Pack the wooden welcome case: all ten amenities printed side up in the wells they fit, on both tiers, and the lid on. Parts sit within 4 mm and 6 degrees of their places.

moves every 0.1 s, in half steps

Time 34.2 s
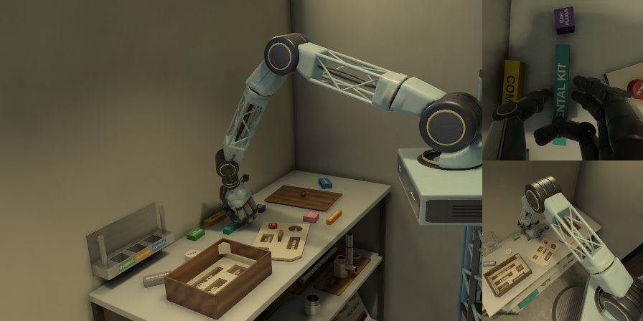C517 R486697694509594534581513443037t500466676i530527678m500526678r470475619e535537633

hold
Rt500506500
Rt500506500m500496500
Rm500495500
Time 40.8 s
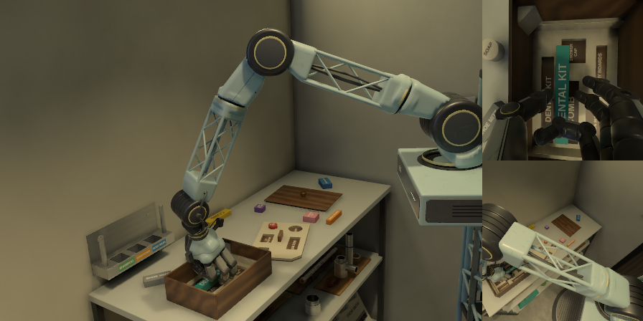C517 R466692587512594532578511438038t500471676i530546681m500533680r470475619e517528572

Ri500507500m500505500
Ri500507500m500505500
R500498500i500518499m500512499
R500484500500496500500i500517499m500512499
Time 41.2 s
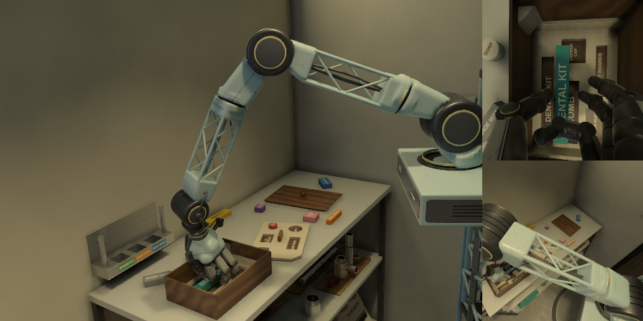C517 R466692587512594532578511439048t500471676i530560681m500542679r470475619e517528572

R501470501499490499500i500514499m500513499
R506468500497476500500i500509500m500510499
R510474499496460498500i500507500
R513480499497450497500i500507500
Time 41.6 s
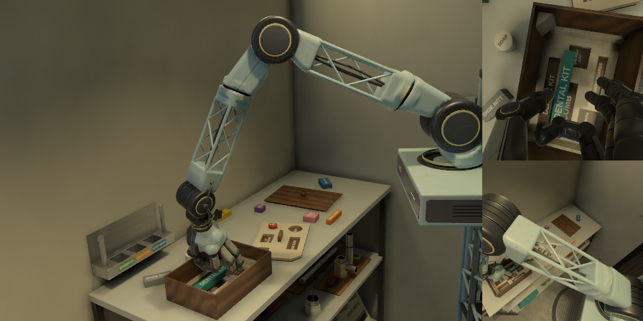C517 R467686587506595532590509458059t500471676i530573681m500554678r470475619e521521574

R514486500497444497500i500507500
R517492500497442497500i500507499e517470498
R517496500497442497500i500507499e514474498
R517498500499442496500i500507499e513478502
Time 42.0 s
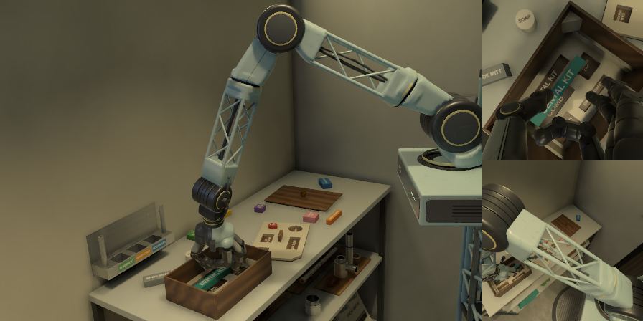C517 R470684587494595531600507500060t500471676i530582680m500554678r470475619e524515574

R517498500499442496500i500506499e513480505
R516500502499442496500i500506499e513482502
R516500502499444496500i500506499e510484502
R516504502499444496500i500504499e507488499
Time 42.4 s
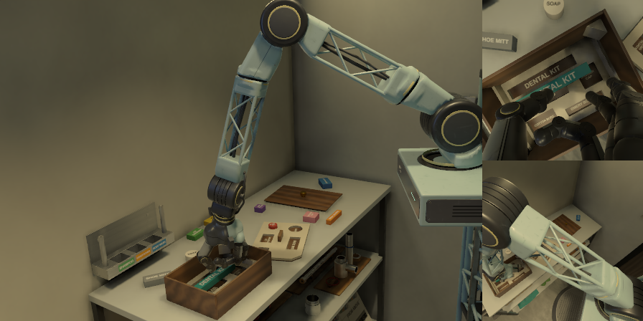C517 R474684588485595525591503542060t500471676i530590678m500555678r470475619e527511574

R514506500499442496500e504490493
R514510500499446496500e502496484
R513512502500452497500e498500477
R508516503502460496500e494508497
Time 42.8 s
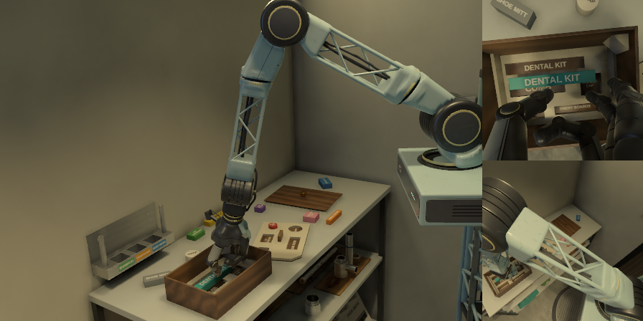C517 R476687588479596518568501574060t500471676i530590678m500555678r470475619e527510571

R507518502502468496500e495512530
R504522502500480497500e495516541
R503522503500490500500e492518532
R499514499
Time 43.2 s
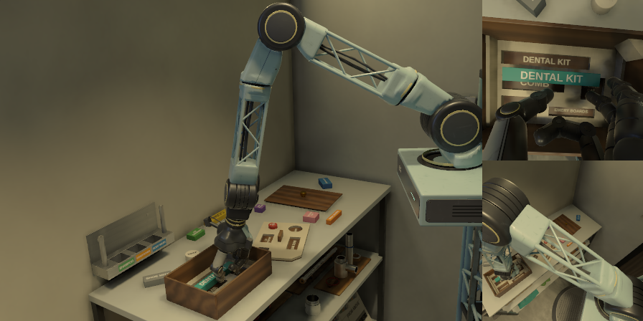C517 R477691588478596516557499582060t500471676i530590678m500555678r470475619e526513577

hold
hold
hold
Rt500486500
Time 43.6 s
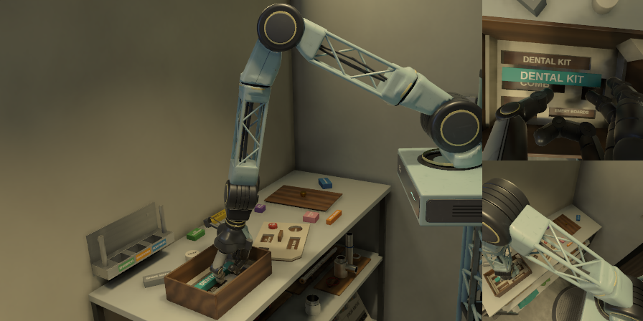C517 R477691588478596516557499582060t500471676i530590678m500555678r470475619e525514577

Rt500482500
hold
hold
hold
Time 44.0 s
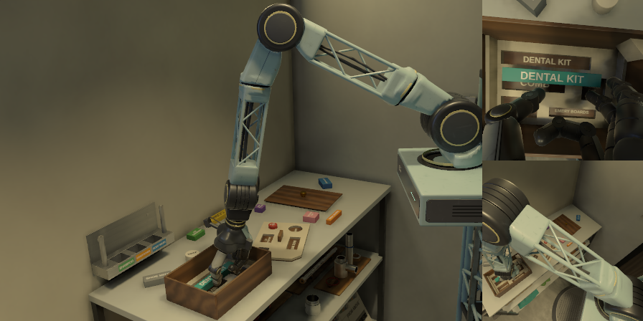C517 R477691588478596516557499582077t500454676i530590678m500555678r470475619e525514578

hold
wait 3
R496508498499502501500
R492514500499504501500
R487512504
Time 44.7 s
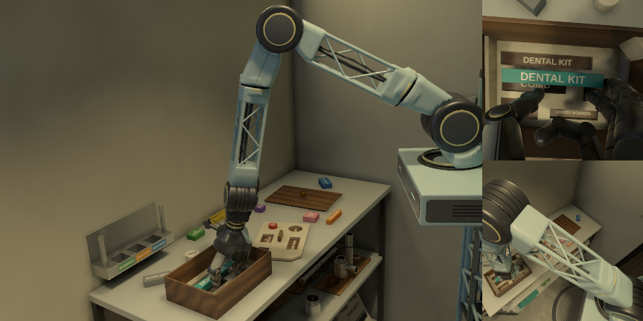C517 R476693588478596516559500581077t500454676i530590678m500555678r470475619e525515579

R484506507
R484502510
R484500512
R483498514e496504482
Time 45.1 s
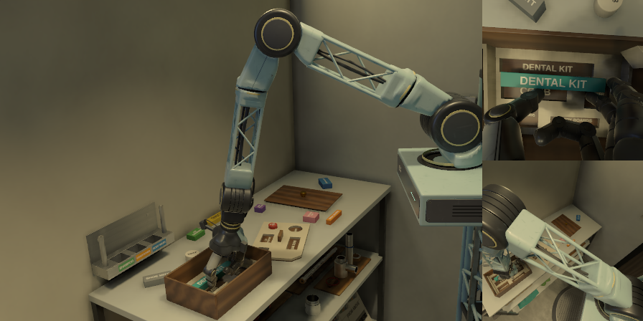C517 R473694590478596516559500581077t500454676i530590678m500555678r470475619e523517575

R483498511e497504494
R483500511e498506513
R484500512
R487500510
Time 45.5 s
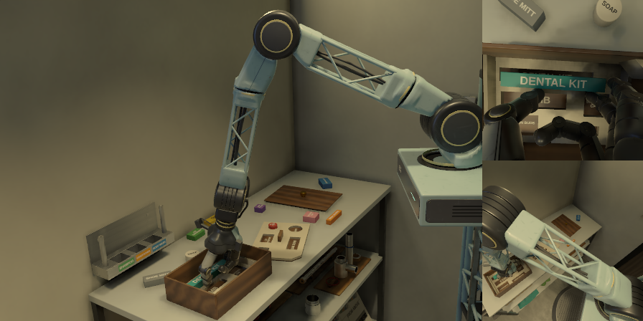C517 R469694592478596516559500581077t500454676i530590678m500555678r470475619e523518577

R491498505
R493498504
R493500504
R496500504
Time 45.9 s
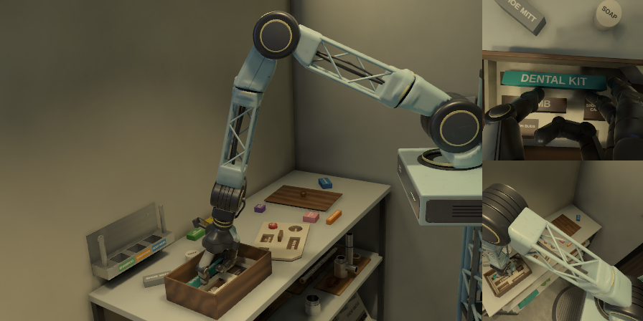C517 R467694593478596516559500581077t500454676i530590678m500555678r470475619e523519580

hold
hold
hold
hold
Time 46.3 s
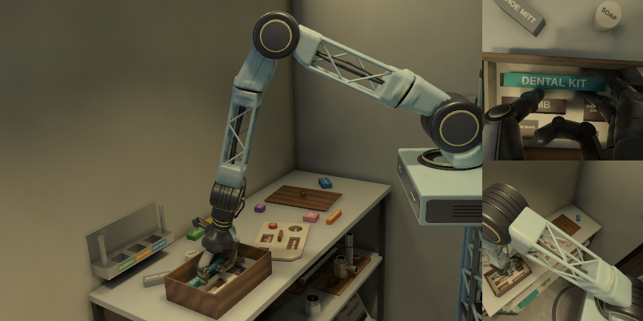C517 R467694593478596516559500581077t500454676i530590678m500555678r470475619e523519580

hold
hold
R499500496
R497500491
R495500489
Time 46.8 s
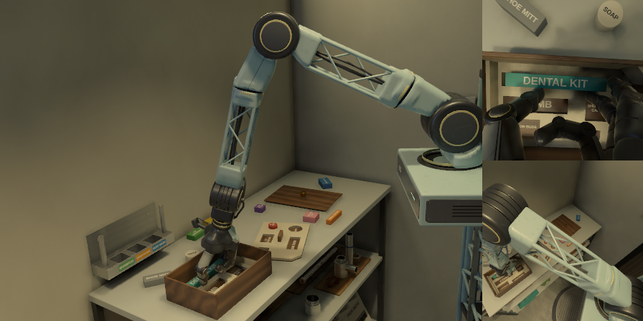C517 R467694592478596516559500581077t500454676i530590678m500555678r470475619e523519580

R493500487
R492500488
R492500488
R495500491
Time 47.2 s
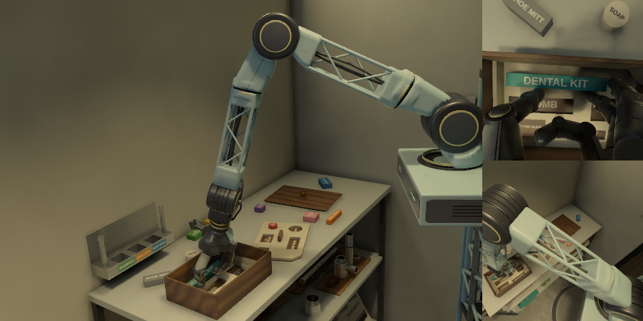C517 R465694590478596516559500581077t500454676i530591678m500555678r470475619e523519581

R496500493
hold
hold
R501498501
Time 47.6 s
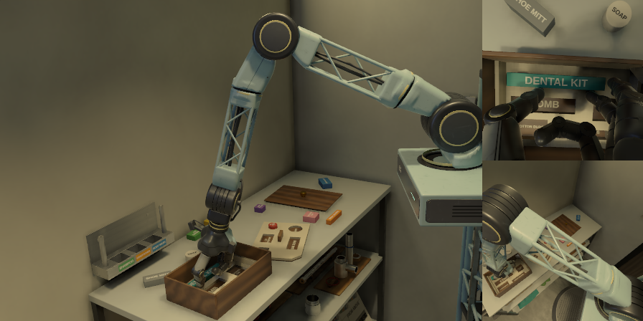C517 R465694589478596516559500581077t500454676i530591678m500555678r470475619e523519581

R504496502
R506486503
R506478500
R506478500
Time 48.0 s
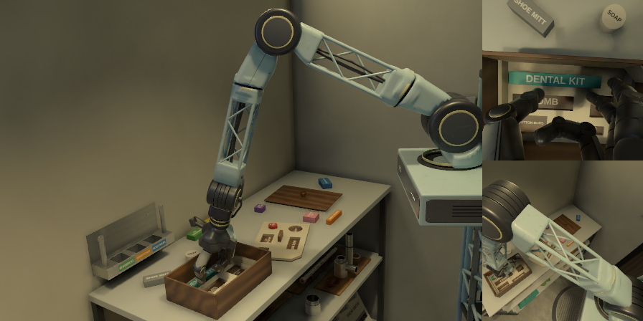C517 R466690589477596516559501581077t500454676i530591678m500555678r470475619e524517581

R504482502
R501490501
hold
hold
